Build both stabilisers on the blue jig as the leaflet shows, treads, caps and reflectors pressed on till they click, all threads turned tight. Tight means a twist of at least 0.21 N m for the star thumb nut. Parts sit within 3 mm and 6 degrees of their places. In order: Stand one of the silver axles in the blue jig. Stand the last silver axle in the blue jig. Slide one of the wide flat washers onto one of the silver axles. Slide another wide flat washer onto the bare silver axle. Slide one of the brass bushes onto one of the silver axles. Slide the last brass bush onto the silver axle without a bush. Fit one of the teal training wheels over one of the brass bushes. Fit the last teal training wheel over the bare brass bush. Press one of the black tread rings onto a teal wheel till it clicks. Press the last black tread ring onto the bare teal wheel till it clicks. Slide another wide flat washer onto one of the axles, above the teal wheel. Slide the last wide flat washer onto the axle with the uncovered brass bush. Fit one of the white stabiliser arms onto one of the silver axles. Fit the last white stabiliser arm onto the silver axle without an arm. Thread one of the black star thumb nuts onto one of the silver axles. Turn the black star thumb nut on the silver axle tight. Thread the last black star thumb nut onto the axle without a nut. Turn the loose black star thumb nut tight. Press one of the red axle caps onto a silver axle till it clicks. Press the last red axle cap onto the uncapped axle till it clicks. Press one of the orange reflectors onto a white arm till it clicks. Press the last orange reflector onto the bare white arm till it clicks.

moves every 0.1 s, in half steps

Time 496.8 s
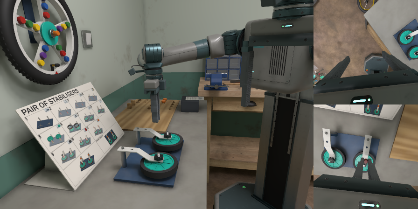C517 R497583447501600501524499597016e493528534 L562541351500600500429500570128e640489323

R506494338
R505498340
R505504343
R504518358
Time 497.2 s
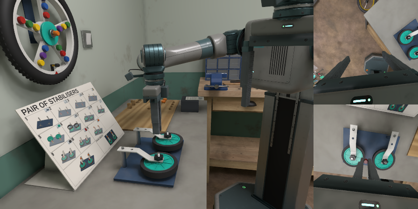C517 R498583420501600501524499597016e495527507 L562541350500600500429500570128e640489323

R505534381
R503544422
R501544460
R497530489
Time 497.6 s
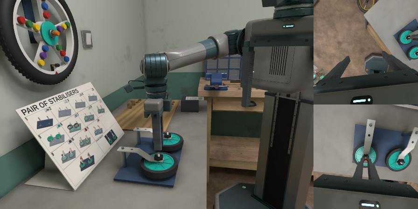C517 R499590406500600501524499597016e500529491 L562541350500600500429500570128e640489323

R497514500
hold
hold
hold
